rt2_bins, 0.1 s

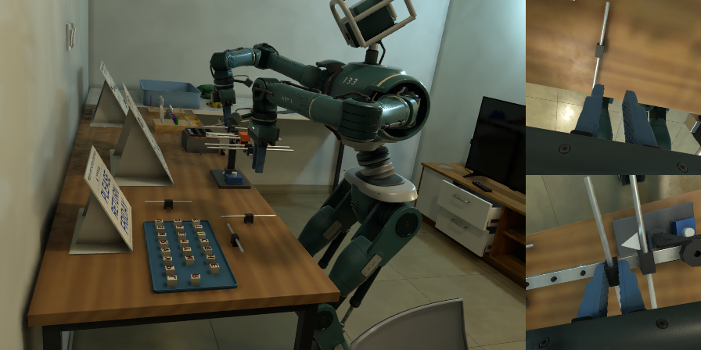R 397 -259 187, -19 1 -98, 2 100 0, 13. L 410 154 154, 0 -1 -100, -2 -100 1, 23. Base. Camera 798 1304 509, -32 -90 -30, -95 30 11

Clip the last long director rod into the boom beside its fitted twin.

0 127 128 127 128 121 128 255 128 128 128 128 128 128 203 128 128 128
